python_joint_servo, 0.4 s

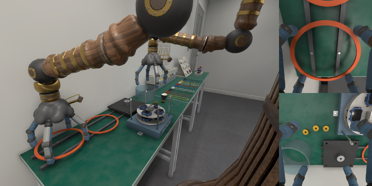R joints -80 -3 66 103 3 -102 -32, 517 -151 998, -1 1 -100, 69 72 0, 161, tips 0 -91 179, 90 0 179, 0 90 179, -90 0 179. L joints 9 20 5 54 -2 -74 31, 651 369 844, 0 0 -100, -71 -71 0, 175, tips 0 98 180, 97 1 179, -1 -97 179, -97 1 179. Torso joints 707. Camera 155 545 1205, 51 -79 -34, -84 -55 1
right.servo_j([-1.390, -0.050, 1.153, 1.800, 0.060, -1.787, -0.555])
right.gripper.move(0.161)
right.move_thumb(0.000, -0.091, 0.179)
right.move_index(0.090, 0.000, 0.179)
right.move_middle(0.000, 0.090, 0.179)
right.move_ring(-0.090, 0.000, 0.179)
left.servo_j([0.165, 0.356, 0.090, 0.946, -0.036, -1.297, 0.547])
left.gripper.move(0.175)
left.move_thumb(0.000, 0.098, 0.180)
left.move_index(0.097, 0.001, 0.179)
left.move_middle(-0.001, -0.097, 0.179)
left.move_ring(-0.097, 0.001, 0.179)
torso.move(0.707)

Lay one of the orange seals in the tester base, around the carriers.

right.servo_j([-1.149, 0.210, 1.288, 1.621, -0.205, -1.678, -0.952])
right.gripper.move(0.185)
right.move_thumb(0.000, -0.103, 0.179)
right.move_index(0.100, 0.000, 0.179)
right.move_middle(0.000, 0.102, 0.179)
right.move_ring(-0.100, 0.000, 0.179)
left.servo_j([0.136, 0.268, 0.078, 1.240, -0.019, -1.505, 0.530])
left.gripper.move(0.160)
left.move_thumb(0.000, 0.089, 0.181)
left.move_index(0.080, 0.000, 0.182)
left.move_middle(0.000, -0.082, 0.182)
left.move_ring(-0.081, 0.000, 0.182)
